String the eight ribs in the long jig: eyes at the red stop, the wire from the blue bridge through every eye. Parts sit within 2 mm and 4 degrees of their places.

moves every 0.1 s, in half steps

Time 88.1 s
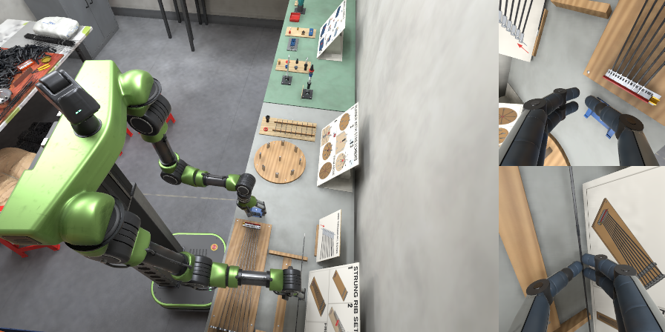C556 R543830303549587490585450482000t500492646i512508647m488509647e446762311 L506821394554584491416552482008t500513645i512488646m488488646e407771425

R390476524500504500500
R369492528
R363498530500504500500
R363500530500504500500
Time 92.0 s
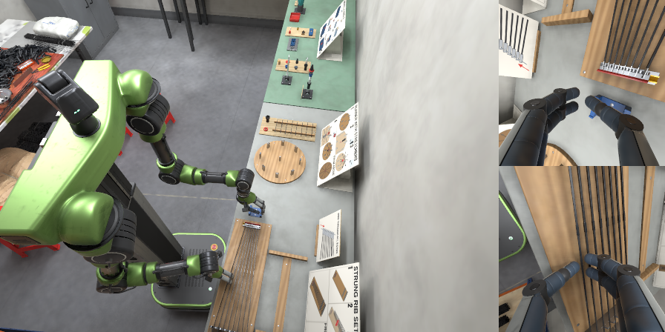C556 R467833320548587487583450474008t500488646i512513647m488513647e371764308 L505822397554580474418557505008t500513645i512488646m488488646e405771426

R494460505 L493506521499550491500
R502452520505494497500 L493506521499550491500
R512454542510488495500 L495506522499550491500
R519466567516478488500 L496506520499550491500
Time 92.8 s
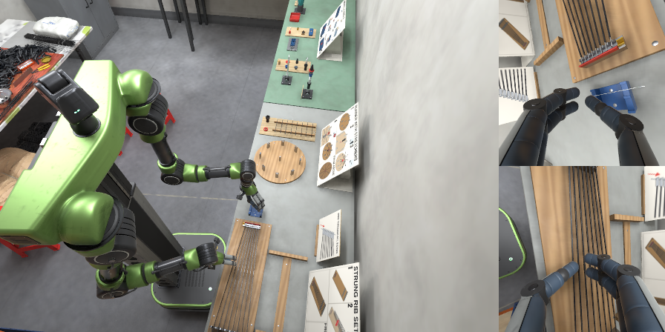C556 R471824339557581512582445483009t500486646i512512647m488513647e371764304 L503824403538574445439565546008t500513645i512488646m488488646e406771425

R505496563529464482500 L496506520499550489500
R501496551527464481500 L496506520499550491500
R499496544526466483500 L496506520499550491500
R498496539526466483500 L496506520499550491500
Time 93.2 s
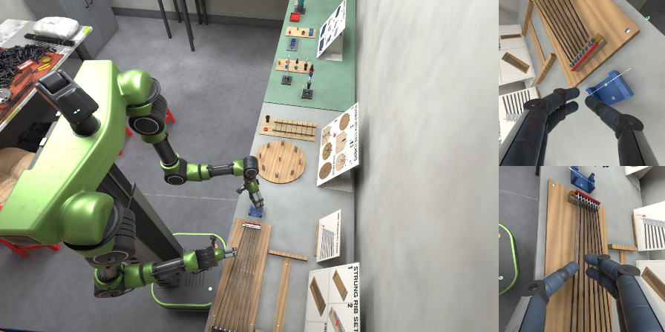C556 R472823348560572536579439490009t500486646i512512647m488513647e370763305 L503825406525572435458568560008t500513645i512488646m488488646e410771425

R499498537528466484500 L496506520499550491500
R499498537528466484500 L496506518499550491500
R499498535526466483500 L496506518499548491500
R498498533524470484500 L496506518499548491500
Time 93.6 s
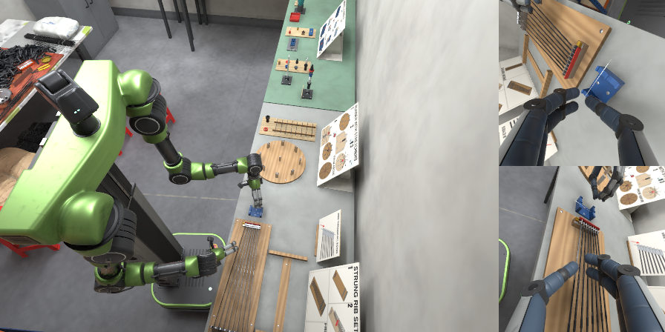C556 R472823355557559557574433495009t500486646i512512647m488513647e369763308 L502827409509570429480571568008t500513645i512488646m488488646e414771425

R497498529521474488500 L496506518499548491500
R498498520516482490500 L496506518499550489500
R498500514511486493500 L495508515499548489500
L494514505499544491500
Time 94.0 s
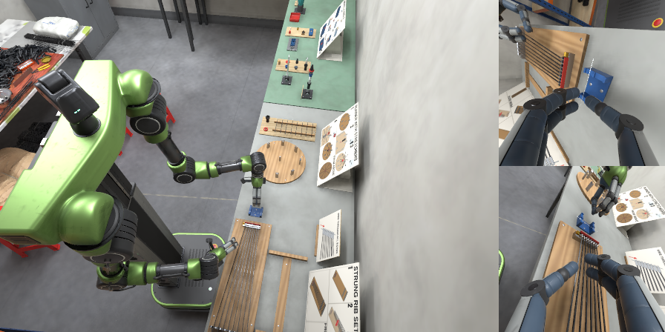C556 R472822358553550568571429497009t500486646i512512647m488513647e371764310 L501828412493570428503572569008t500513645i512488646m488488646e419771426

L492522493498534493500
L493524483499522496500
L493522481499512497500
L495516484
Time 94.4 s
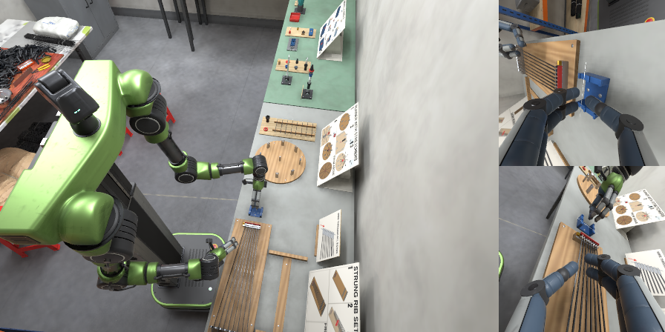C556 R472822358553550569570429497009t500486646i512512647m488513647e371764311 L500832409485569429514572568008t500513645i512488646m488488646e421771426

hold
hold
hold
hold
R495498490495506503500 L501482511
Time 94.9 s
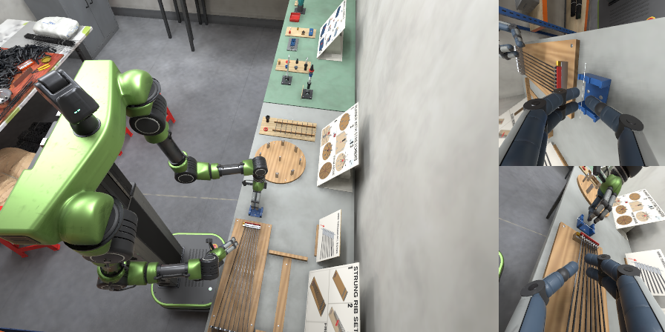C556 R472822358553550569570429497009t500486646i512512647m488513647e371764311 L500833409485569429514572567008t500513645i512488646m488488646e421771426

R491498481490512505500 L502466520502496501500
R486498466484520510500 L504456520501484503500
R483496455479528514500 L502460513503470505500
R480496445474532517500 L502472501502460507500
